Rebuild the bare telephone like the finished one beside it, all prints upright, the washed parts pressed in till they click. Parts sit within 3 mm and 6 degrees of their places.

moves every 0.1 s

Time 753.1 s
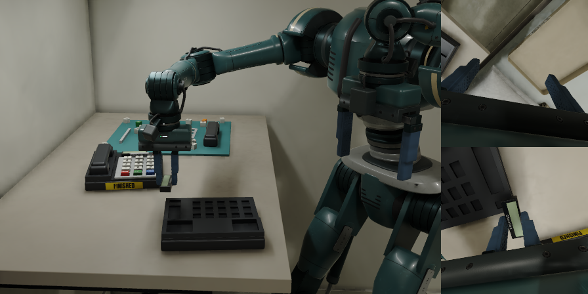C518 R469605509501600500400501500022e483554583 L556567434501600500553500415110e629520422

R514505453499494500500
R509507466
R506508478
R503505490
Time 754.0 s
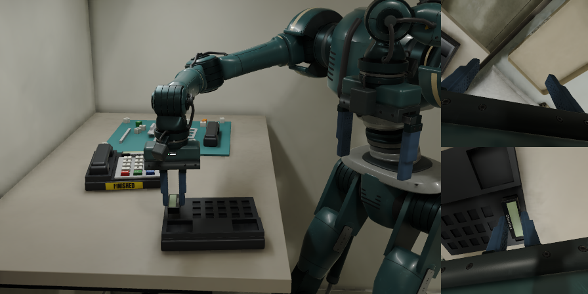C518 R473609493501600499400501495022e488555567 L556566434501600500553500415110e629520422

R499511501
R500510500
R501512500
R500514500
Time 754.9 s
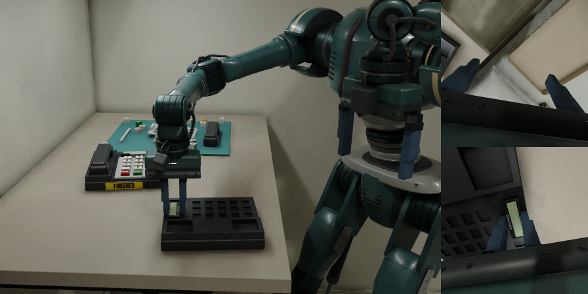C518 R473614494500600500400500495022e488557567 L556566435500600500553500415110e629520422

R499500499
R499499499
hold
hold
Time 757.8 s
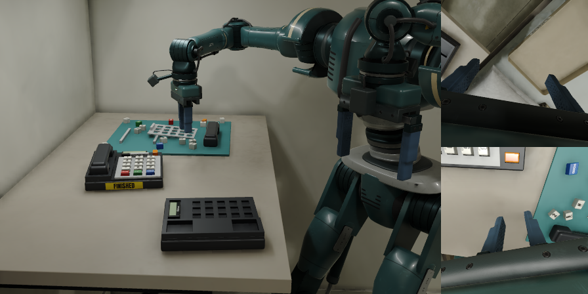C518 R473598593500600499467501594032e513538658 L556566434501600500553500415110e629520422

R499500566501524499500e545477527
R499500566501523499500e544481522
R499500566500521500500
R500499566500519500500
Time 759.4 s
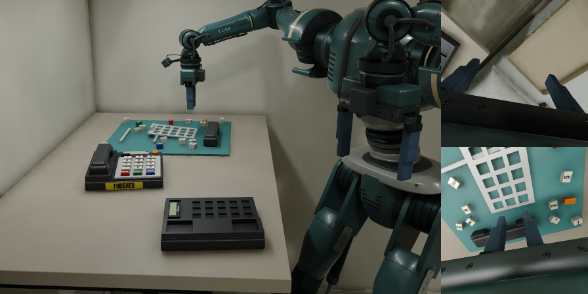C518 R474598656500600499507501600027e545524670 L556567434501600500553500415110e629520422

R509500530500468500500
R510500534500463500500e513501502
R511501534499460500500e515505503
R510505533499458500500
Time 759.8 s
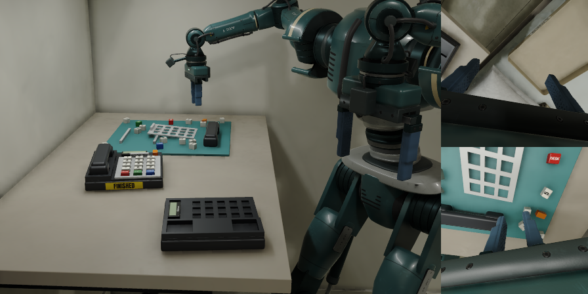C518 R478598669500600499458501591027e551524671 L556566434501600500553500415110e629520422

R510510532500458500500
R509517529500460500500
R508521524499462501500e503508501
R505524518499466501500e501510501
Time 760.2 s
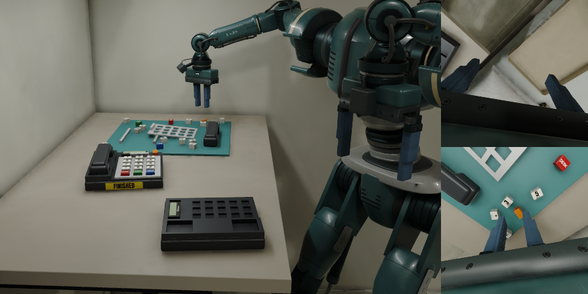C518 R482604682500600499415501553027e553526671 L556567434501600500553500415110e629520422

R503524512500471500500e497510501
R502519506501483500500
R501514502
R500507500500499500500
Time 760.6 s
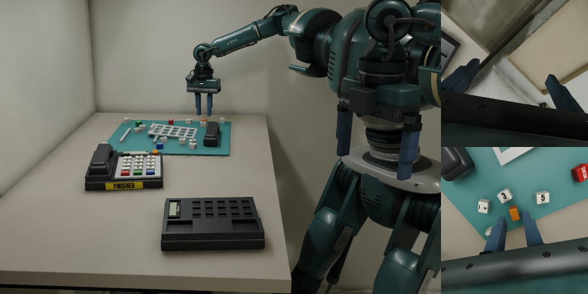C518 R483612685500600499404500529027e551529672 L556566434501600500553500415110e629520422

R500502500
hold
hold
R500500500
R500501500
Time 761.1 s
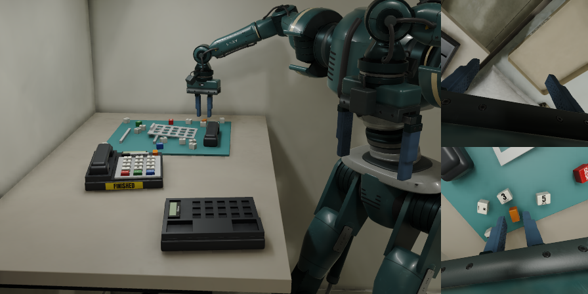C518 R483613685500600499404500528027e551530672 L556566434501600500553500415110e629520422

R500507500500498500500
R501513500500495500500
R501513500
R501508501
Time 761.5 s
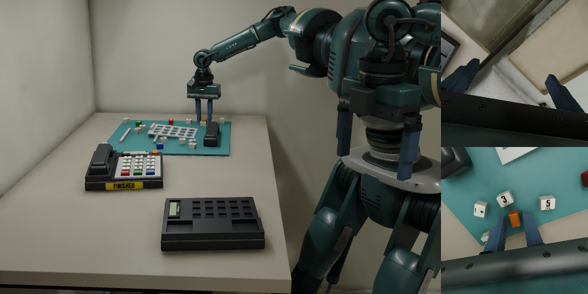C518 R483618685500600499403500524027e550530672 L556566434501600500553500415110e629520422

R500504501
R500501500
hold
R500500500500500500472
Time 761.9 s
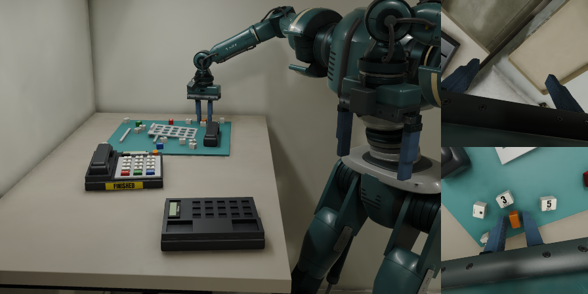C518 R483618685500600499403500524027e550531671 L556566434501600500553500415110e629520422

hold
R500500500
hold
hold
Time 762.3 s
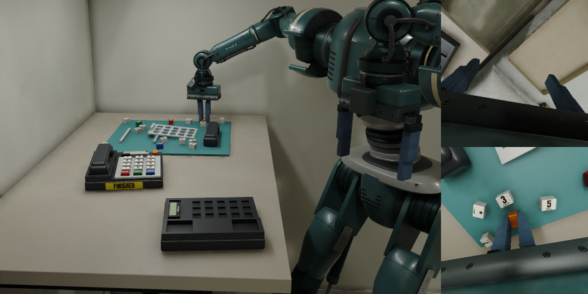C518 R483618685500600499403500524012e549531671 L556566434501600500553500415110e629520422

hold
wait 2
R500488500
R500476498
R500471486500502500500e511492500
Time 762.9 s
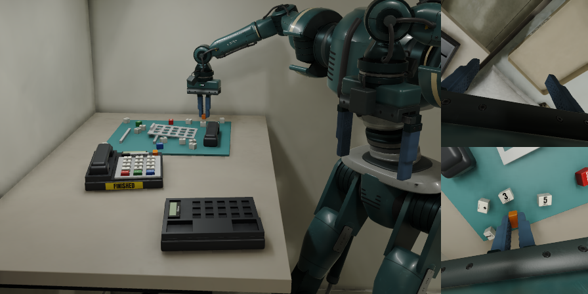C518 R483612684500600499403500525012e551529671 L556566434501600500553500415110e629520422

R498473471500505500500e511494500
R497481455500508500500
R497490444500510500500
R497497438500511500500
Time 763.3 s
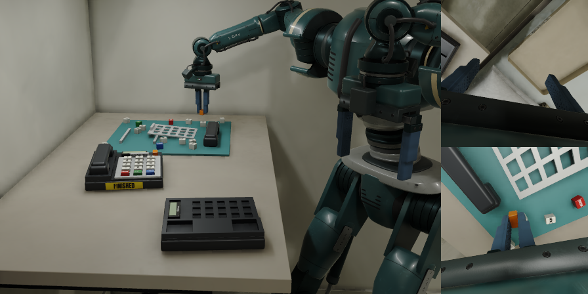C518 R482605665500600500407500536012e554526671 L556566434501600500553500415110e629520422

R497499437499512500500e487502499
R496500437499513499500
R496500438500514500500
R497501437500515500500
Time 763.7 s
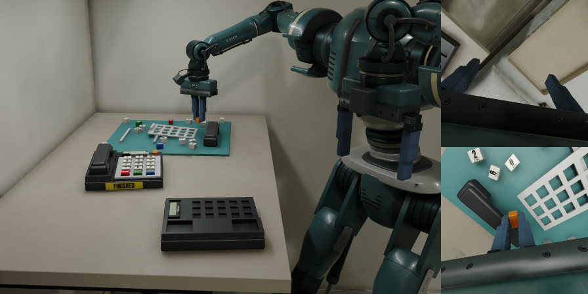C518 R480605638500600500415500553012e546527671 L556566434501600500553500415110e629520422

R497500437500516500500
R497500438500517500500
R496501438500517500500
R496501438500517500500
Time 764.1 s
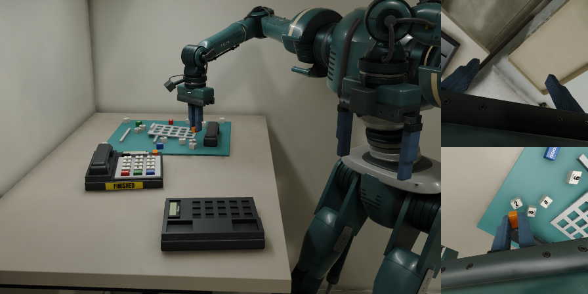C518 R479605612500600500430500571012e531531667 L556566434501600500553500415110e629520422

R497500438500517500500
R497500438500517500500
R496500438500517500500
R496500438500517500500
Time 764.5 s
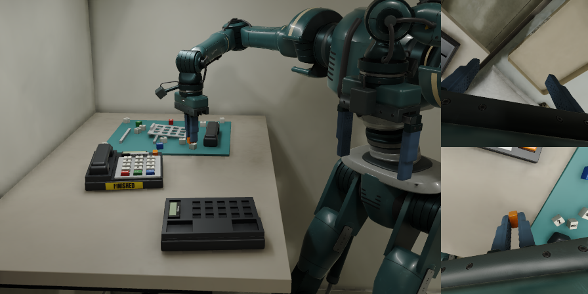C518 R477605586501600500449500586012e511540656 L556566434501600500553500415110e629520422

R496500438500516500500e457518458
R496500438500516501500e460515453
R496500438500516501500e464513449
R497501437499515500500
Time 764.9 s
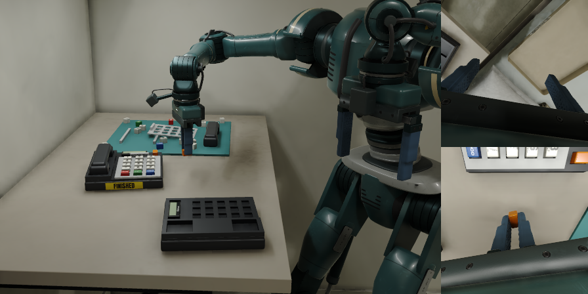C518 R475605560500600500470500595012e493547636 L556566434501600500553500415110e629520422

R497500438499514500500
R497500438500513500500
R497500438500511501500
R496501437500510501500
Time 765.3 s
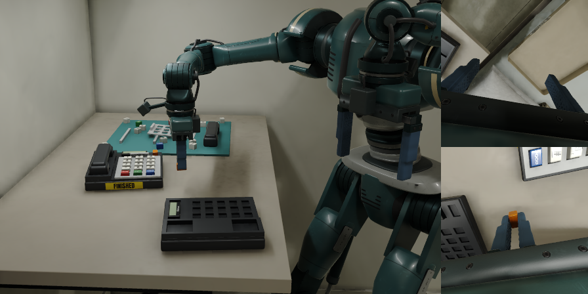C518 R474605534500600500487500599012e484551612 L556566434501600500553500415110e629520422

R496501438500509501500
R497503444499506500500
R498505453499503500500
R498508466
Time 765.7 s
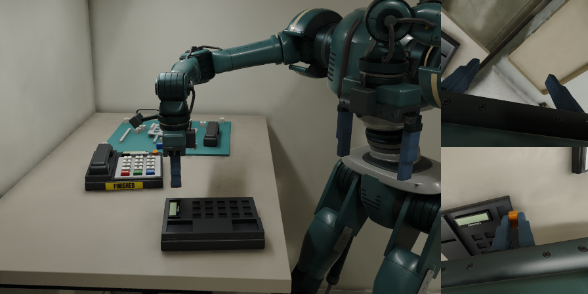C518 R473606512501600500495500600012e482553589 L556566434501600500553500415110e629520422

R498509478
R499506489
hold
hold
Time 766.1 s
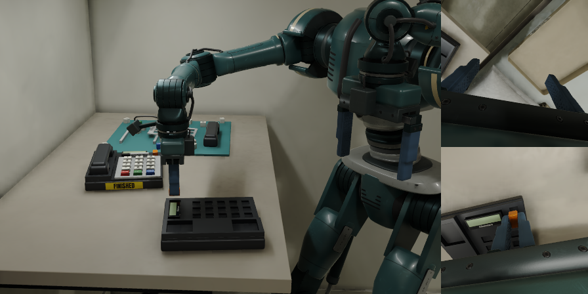C518 R472608507501600499495501600012e483554582 L556566434501600500553500415110e629520422

hold
hold
R500506500
R501511501500500501500
R501512501
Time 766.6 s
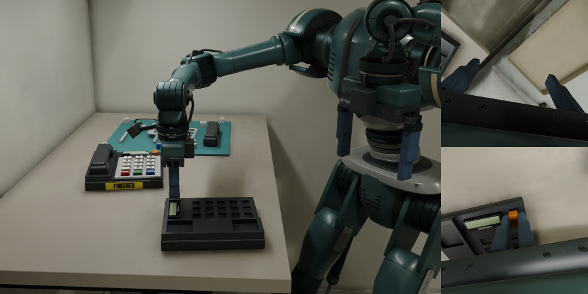C518 R472610508500600499495501600012e483555583 L556566434501600500553500415110e629520422

R500510500
R500512500
R500513500
R500514500
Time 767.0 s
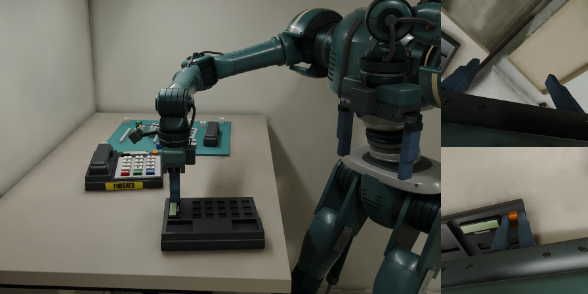C518 R472613508499600499495501600012e484556583 L556566435501600500553500415110e629520422

R500515500
R500515500
hold
hold
R500507500
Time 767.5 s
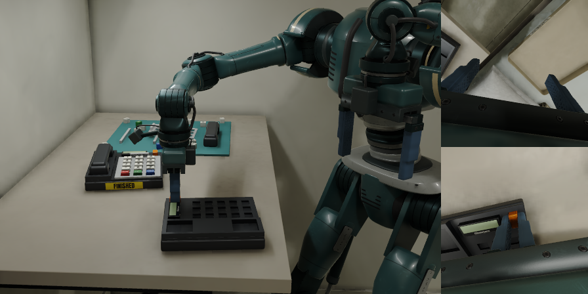C518 R473613508499600499495501600012e484557582 L556566435500600500553500415110e629520422

R500501500
R500499500
hold
hold
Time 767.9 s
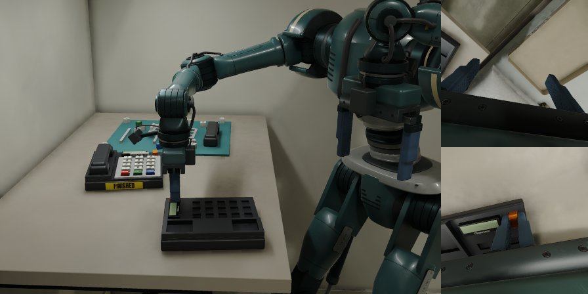C518 R473613508500600499495501600012e484556582 L556566434501600500553500415110e629520422

hold
R500499500500500500510
R500499500500500500505
hold
hold
